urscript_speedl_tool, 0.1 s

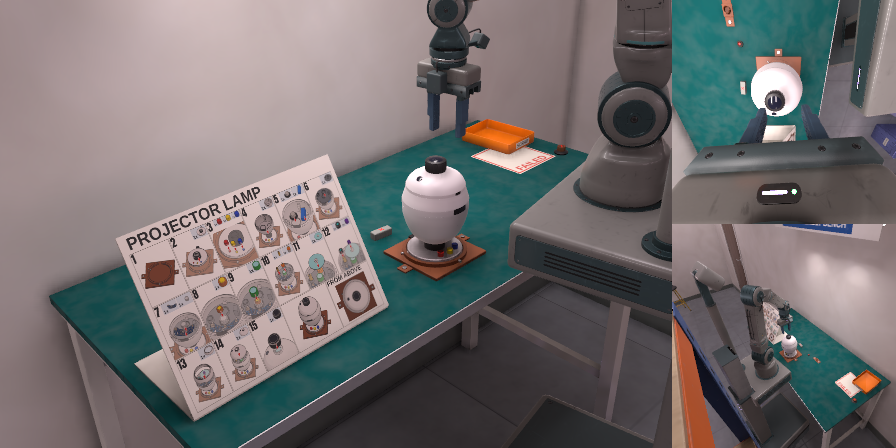R 182 508 1287, 0 100 0, 72 0 -70, 49. Base. Camera 790, -2 48 88, 100 5 0

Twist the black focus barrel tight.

speedl(in_tool([0.026, 0.045, -0.063, 0.00, 0.00, 0.00]), a=5)
rq_move(69)
set_base([0.000, 0.000, 0.00])
